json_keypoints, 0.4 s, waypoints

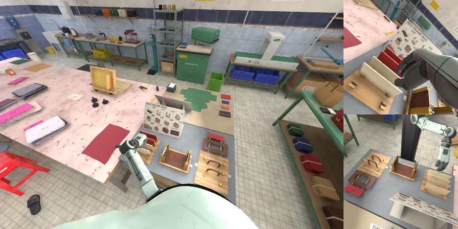R 452 448 164, 10 0 -99, 98 16 10, 16, tips 20 38 149, 31 74 150, 8 74 150, -13 48 79. Base. Head 23 46. Camera 104 32 1009, 64 27 -72, 39 -92 0
{"arm": {"points": [439.3, 447.8, 283.2, 433.9, 444.7, 162.0, 469.5, 450.6, 165.7], "thumb": [19.7, 38.4, 149.0], "index": [31.0, 73.7, 149.9], "middle": [7.8, 73.9, 150.2], "ring": [-13.3, 48.1, 79.2]}, "base": [0.0, 0.0, 0.000], "head": [0.401, 0.798]}

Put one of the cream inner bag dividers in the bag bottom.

{"arm": {"points": [434.9, 479.4, 249.0, 428.6, 478.7, 127.8, 464.7, 480.7, 131.4], "thumb": [19.9, 37.8, 148.7], "middle": [7.8, 74.0, 149.7], "ring": [-13.4, 48.2, 78.7]}, "base": [-0.1, 0.0, 0.000]}
